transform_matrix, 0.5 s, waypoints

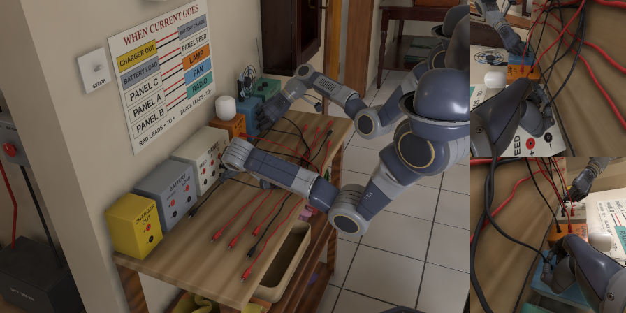R 651 -303 32, 64 -3 -77, 5 100 0, 1, tips 18 35 107, 18 58 107, 6 46 63, -10 43 56, -22 42 51. L 632 9 27, 62 1 -78, -1 100 0, 1, tips 17 -35 106, 18 -58 108, 6 -45 62, -10 -43 55, -22 -42 50. Base. Camera 61 919 757, 43 -74 -52, -88 -46 -7
right matrix: -0.766 0.053 0.640 0.651 0.042 0.999 -0.032 -0.303 -0.641 0.002 -0.767 0.032; gripper: 0.001; thumb: 0.018 0.035 0.107; index: 0.018 0.058 0.107; middle: 0.006 0.046 0.063; ring: -0.010 0.043 0.056; little: -0.022 0.042 0.051
left matrix: -0.782 -0.007 0.623 0.632 -0.004 1.000 0.007 0.009 -0.623 0.003 -0.782 0.027; gripper: 0.001; thumb: 0.017 -0.035 0.106; index: 0.018 -0.058 0.108; middle: 0.006 -0.045 0.062; ring: -0.010 -0.043 0.055; little: -0.022 -0.042 0.050
base: 0.000 0.000 0.000

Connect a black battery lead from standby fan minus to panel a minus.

right matrix: -0.766 0.054 0.640 0.651 0.043 0.999 -0.033 -0.303 -0.641 0.002 -0.768 0.032; gripper: 0.000; thumb: 0.019 0.055 0.092; index: 0.023 0.041 0.096; middle: 0.006 0.045 0.063
left matrix: -0.804 -0.063 0.591 0.640 -0.047 0.998 0.042 0.009 -0.592 0.006 -0.806 0.028; gripper: 0.000; thumb: 0.017 -0.043 0.102; index: 0.020 -0.049 0.103; middle: 0.006 -0.044 0.063; ring: -0.011 -0.043 0.055; little: -0.021 -0.041 0.051
